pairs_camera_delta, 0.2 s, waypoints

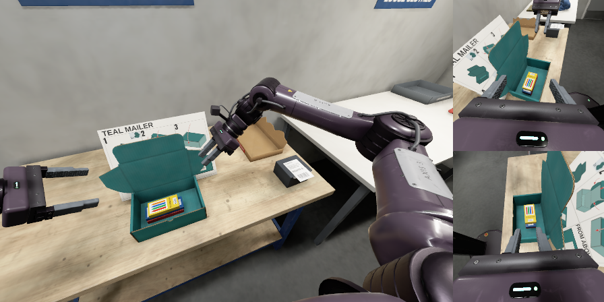R -74 23 563, -69 68 25, -36 -61 70, 32. L -334 85 405, 58 4 81, 62 63 -47, 92. Base. Head -21 41. Camera 632, 0 -75 -66

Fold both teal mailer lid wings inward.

R: position x=-10 y=-21 z=+18 rotation rx=+0.2 ry=+0.6 rz=-0.3 | L: position x=+5 y=-33 z=+9 rotation rx=+1.7 ry=-0.6 rz=-0.5 grip=-6 | base forward=+0 left=+0 turn_left=+0.0 | head pan=+0.7 tilt=+0.9
